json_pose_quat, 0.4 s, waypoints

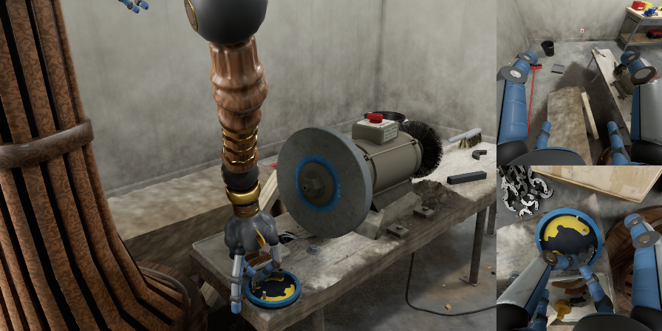R 153 -422 36, 11 -5 -99, 0 100 -5, 8, tips 0 -15 177, 116 0 177, 0 13 177, -116 0 177. L 641 196 726, 66 -56 -50, -13 -74 66, 195, tips 0 110 179, 110 0 179, 0 -110 179, -110 0 179. Base. Camera -607 -816 655, 82 44 -36, 45 -89 -6
{"right": {"position": [0.153, -0.422, 0.036], "rotation": [0.054, -0.001, 0.998, -0.023], "gripper": 0.008, "thumb": [0.000, -0.015, 0.177], "index": [0.116, 0.000, 0.177], "middle": [0.000, 0.013, 0.177], "ring": [-0.116, 0.000, 0.177]}, "left": {"position": [0.641, 0.196, 0.726], "rotation": [0.354, 0.862, 0.070, 0.355], "gripper": 0.195, "thumb": [0.000, 0.110, 0.179], "index": [0.110, 0.000, 0.179], "middle": [0.000, -0.110, 0.179], "ring": [-0.110, 0.000, 0.179]}, "base": [0.000, 0.000, 0.000]}

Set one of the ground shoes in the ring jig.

{"right": {"position": [0.153, -0.422, 0.034], "rotation": [0.054, -0.001, 0.998, -0.024], "gripper": 0.000, "thumb": [-0.001, 0.001, 0.167], "middle": [0.001, -0.010, 0.161]}, "left": {"rotation": [0.354, 0.862, 0.071, 0.356]}, "base": [0.000, 0.000, 0.001]}
